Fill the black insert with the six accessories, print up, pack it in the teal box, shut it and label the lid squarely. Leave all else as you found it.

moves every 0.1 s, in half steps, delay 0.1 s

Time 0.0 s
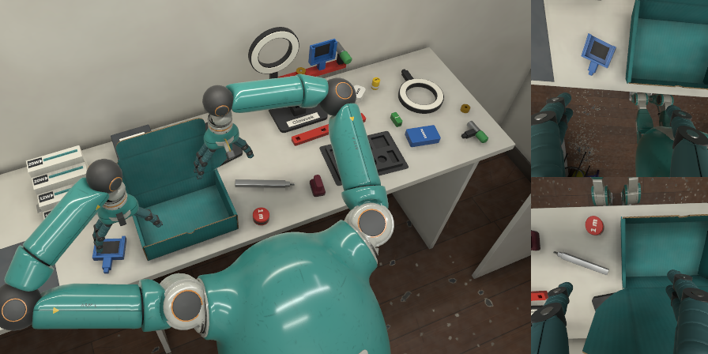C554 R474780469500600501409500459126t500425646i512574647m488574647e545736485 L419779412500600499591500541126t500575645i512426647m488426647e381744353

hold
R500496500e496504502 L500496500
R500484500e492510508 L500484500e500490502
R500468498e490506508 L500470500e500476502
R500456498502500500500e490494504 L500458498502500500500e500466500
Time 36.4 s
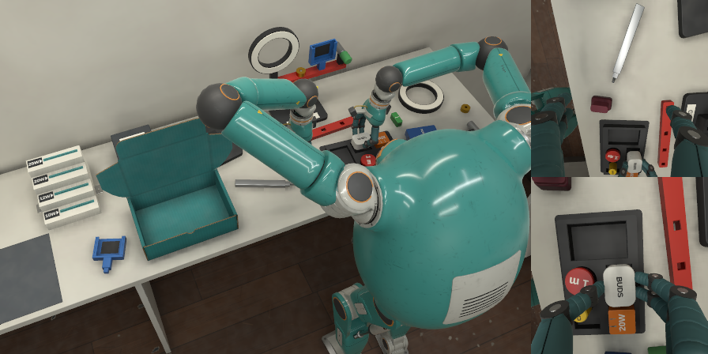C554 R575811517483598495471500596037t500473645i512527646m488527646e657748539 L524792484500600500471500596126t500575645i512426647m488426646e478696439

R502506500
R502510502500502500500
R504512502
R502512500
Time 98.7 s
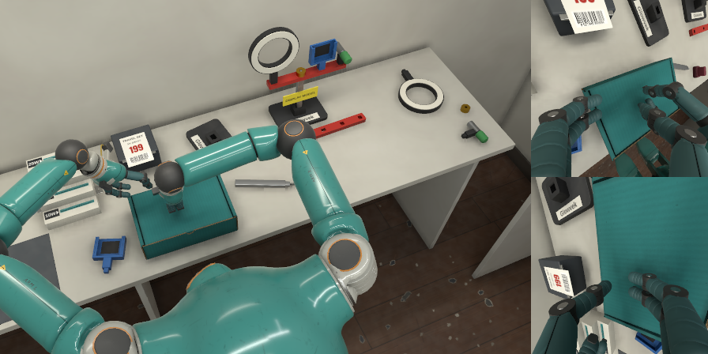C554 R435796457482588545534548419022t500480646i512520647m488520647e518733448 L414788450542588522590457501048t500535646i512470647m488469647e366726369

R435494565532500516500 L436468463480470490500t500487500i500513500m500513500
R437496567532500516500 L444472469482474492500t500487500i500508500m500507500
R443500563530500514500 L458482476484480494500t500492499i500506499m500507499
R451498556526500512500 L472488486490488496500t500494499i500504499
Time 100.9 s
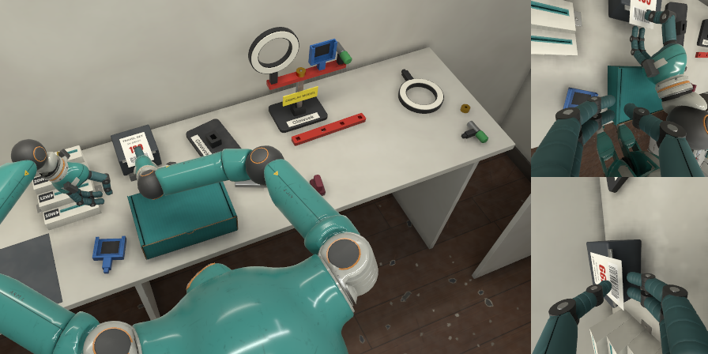C554 R412804489468556576522583448021t500480646i512518647m488518646e501747440 L398780441544588516583453531011t500515645i512486647m488486647e361721358

hold
hold
hold
Rt500506500i500495500m500495500
hold
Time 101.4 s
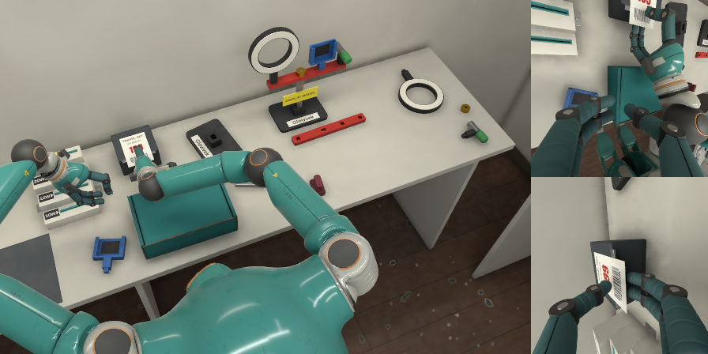C554 R411803490467553578520585451021t500480646i512518647m488518646e501748439 L398780441544588516583453531011t500515645i512486647m488486647e361721358

Rt500506500i500495500
Rt500506500i500495500m500495500
Rt500506500i500495500m500495500
Rt500506500i500495500m500495500
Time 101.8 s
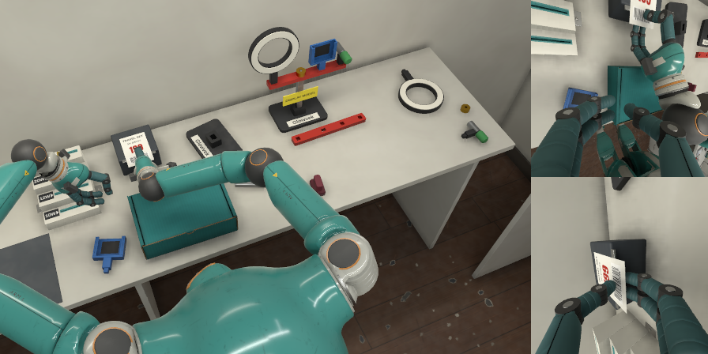C554 R411803490467553578520585451009t500487646i512513647m488513647e501748439 L398780441544588516583453531011t500515645i512486647m488486647e361721358

Rt500506500i500495500m500495500
Rt500501500i500495500m500495500
Rt500503498i500499499m500499499
Rt500506497i500497498m500497498
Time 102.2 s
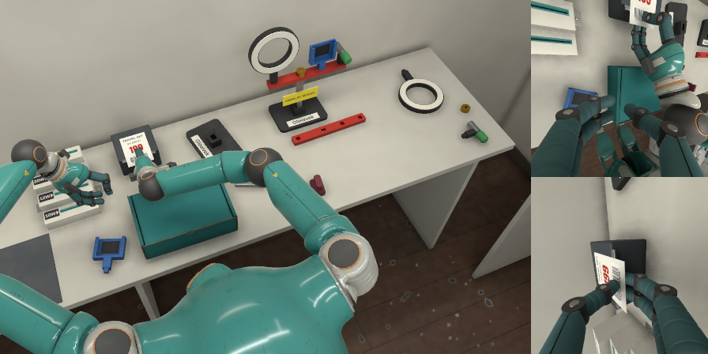C554 R411803490467553578520585451000t500492647i512509647m488509647e501748439 L398780441544588516583453531011t500515645i512486647m488486647e361721358

Rt500510495i500495497m500495497
Ri500494497m500494497
R500498500502500500500
R498494500
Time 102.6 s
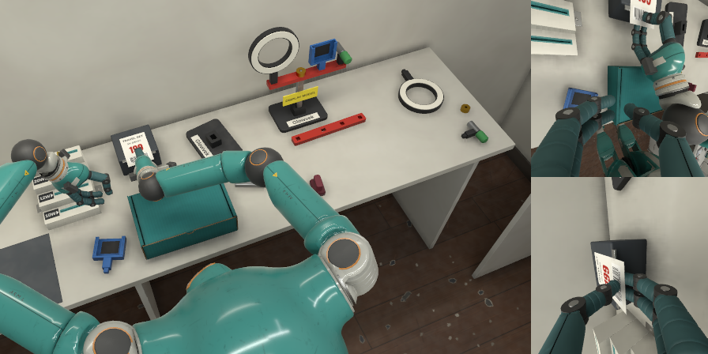C554 R411803490467553578520585451000t500493645i512508646m488508646e501748439 L398780441544588516583453531011t500515645i512486647m488486647e361721358

R498486502504500502500
R498478504508500504500e500486502
R496472506510500504500
R496468510510500504500
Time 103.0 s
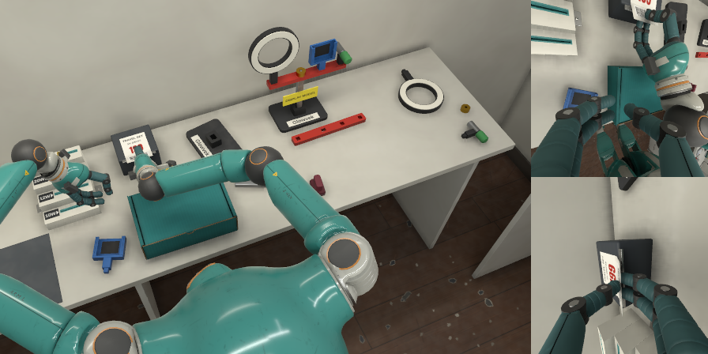C554 R411800490466549580519587455000t500494645i512507646m488507646e501746440 L398780441544588516583453531011t500515645i512486647m488486647e361721358

R494464512508500504500
R494458514506500504500
R494452514506500502500
R496446514
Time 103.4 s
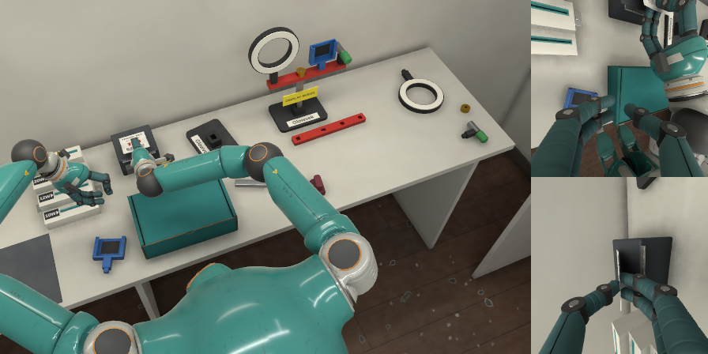C554 R410792493465543583516590460000t500494645i512507646m488507646e501743440 L398780441544588516583453531011t500515645i512486647m488486647e361721358

R496448512
R496458510
R496474506
R498488504
